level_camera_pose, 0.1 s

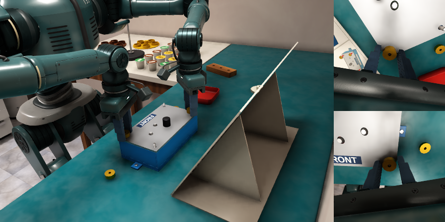R -141 406 626, 0 100 1, -30 1 -95, 33. L 45 405 734, 0 100 0, -28 0 96, 34. Base. Camera 487, -3 49 87, 100 7 0
R465602407500600501470501405033 L511601434500600500472500596034 B500500500

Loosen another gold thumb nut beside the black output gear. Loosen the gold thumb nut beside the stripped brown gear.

R465601407499600501433500425033 L511601434500600500515500599034
